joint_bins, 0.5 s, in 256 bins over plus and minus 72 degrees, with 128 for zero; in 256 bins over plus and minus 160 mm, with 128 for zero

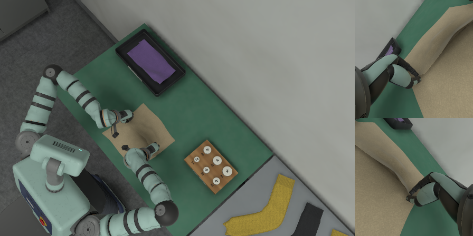R joints 134 63 -106 129 -140 82 -98, 528 -104 12, 0 0 -100, 100 -5 0, 0, tips 13 30 104, 14 45 103, 5 38 53. L joints 116 63 -85 126 88 -93 120, 539 92 13, 0 0 -100, -100 6 0, 0, tips 14 -32 103, 14 -45 104, 6 -38 53. Torso joints 74. Base. Camera 369 -435 1555, 22 23 -95, 75 -66 1

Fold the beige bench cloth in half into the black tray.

131 129 129 129 131 129 126 0 128 128 128 128 127 128 128 128 128 130 129 129 128 132 127 127 0 128 128 128 128 128 128 128 128 128 128 128 128 128
